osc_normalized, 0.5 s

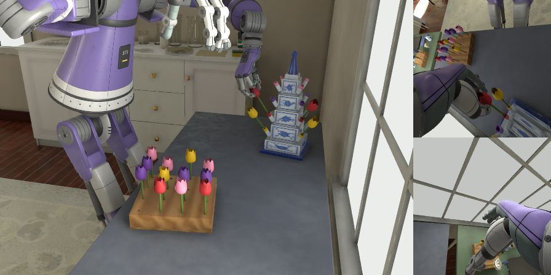R 538 -430 526, 0 0 -100, 97 -26 0, 96, tips 15 -12 123, 21 106 124, 4 106 125, -13 107 122. L 381 252 239, 37 28 -89, 29 87 40, 23, tips 15 -28 124, 24 -66 125, 6 -66 125, -10 -40 64. Base. Camera 836 -944 622, -43 81 -40, 88 47 1

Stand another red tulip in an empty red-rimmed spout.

[0.000, 0.000, 0.000, 0.000, 0.000, 0.000, -1.00, 0.000, 0.000, 0.000, 0.000, 0.000, 0.000, 0.000, 0.000, 0.000, 0.000, 0.000, 0.000, 0.030, 0.032, -0.065, 0.000, 0.000, 0.000, 0.56, 0.000, 0.000, 0.000, 0.000, 0.000, 0.000, 0.000, 0.000, 0.000, 0.000, 0.000, 0.000, 0.000, 0.000, 0.000]
